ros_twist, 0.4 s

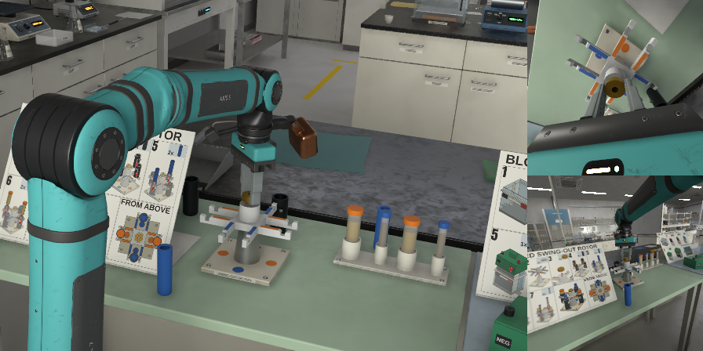R 586 -273 959, 0 0 -100, 91 42 0, 32. Camera -808 -220 1570, 92 -5 -38, -3 -100 6

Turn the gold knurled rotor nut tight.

twist: {linear: {x: 0.000, y: 0.000, z: 0.000}, angular: {x: 0.00, y: 0.00, z: -1.94}}
gripper: {position: 0.026}
